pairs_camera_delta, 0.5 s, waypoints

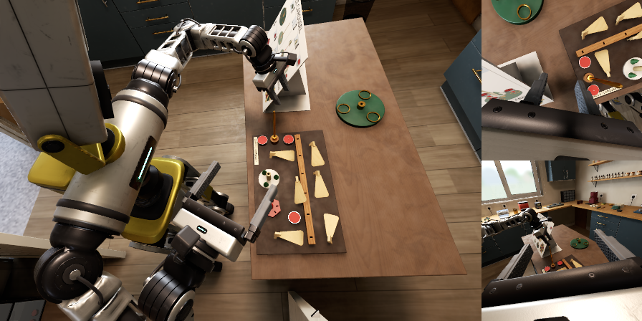R 1 35 412, 50 -77 38, 84 32 -45, 110. L 137 -220 780, 49 48 73, -53 83 -19, 50. Base. Camera 793, -14 -44 -89

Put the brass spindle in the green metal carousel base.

R: position x=-1 y=+0 z=+0 | L: position x=-34 y=+82 z=+62 rotation rx=-19.8 ry=+23.6 rz=+17.7 | base forward=+0 left=+0 turn_left=+0.0
